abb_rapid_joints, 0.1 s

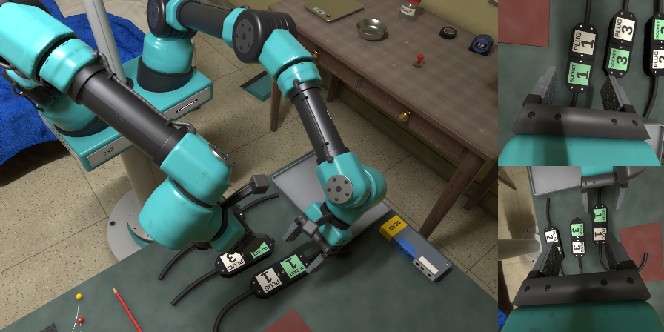R joints -6 41 80 21 54 92, 701 -139 1004, 8 61 -79, 99 -14 0, 73. L joints -14 70 47 22 68 83, 775 -36 871, -14 -63 -77, -98 22 0, 74. Camera 973 -386 1621, -46 44 -77, 69 72 0
T_ROB_R: MoveAbsJ [-6.4,40.8,80.2,20.9,54.0,91.9], vmax, fine, tool0;
T_ROB_R: g_MoveTo 73.0;
T_ROB_L: MoveAbsJ [-13.6,70.1,47.5,22.2,67.9,82.9], vmax, fine, tool0;
T_ROB_L: g_MoveTo 74.4;

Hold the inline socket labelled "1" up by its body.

T_ROB_L: MoveAbsJ [-13.6,70.1,47.4,22.1,67.9,82.9], vmax, fine, tool0;
